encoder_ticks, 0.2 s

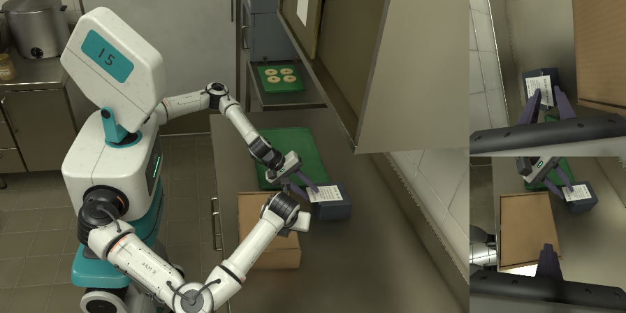R joints 73 37 -59 92 -90 83 -26, 532 -85 998, 12 50 -86, 97 -24 0, 0. L joints 86 40 -98 101 -138 59 -9, 642 154 932, 71 -8 -70, -70 -9 -71, 34. Torso joints 359. Base. Camera 399 -917 1916, -2 79 -61, 100 2 0
2882,2469,1376,3095,1027,2990,1756,0,3030,2503,932,3197,473,2714,1949,34,359,0,0,2048

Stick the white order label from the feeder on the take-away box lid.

2881,2469,1376,3095,1027,2989,1756,0,3024,2494,932,3170,473,2697,1938,34,359,0,0,2048
